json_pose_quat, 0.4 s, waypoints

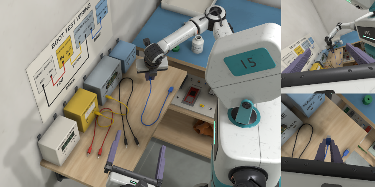R 411 -436 71, 9 -37 -92, -97 -26 0, 16. L 379 145 402, -5 -100 -7, -95 7 -32, 128. Camera 279 835 1427, 9 -65 -75, -99 -12 -1
{"right": {"position": [0.411, -0.436, 0.071], "rotation": [0.119, 0.778, -0.598, 0.153], "gripper": 0.016}, "left": {"position": [0.379, 0.145, 0.402], "rotation": [0.414, 0.411, -0.605, 0.543], "gripper": 0.128}}

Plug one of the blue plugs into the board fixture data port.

{"right": {"position": [0.456, -0.433, 0.075], "rotation": [0.081, 0.887, -0.418, 0.176], "gripper": 0.000}, "left": {"position": [0.378, 0.145, 0.402]}}
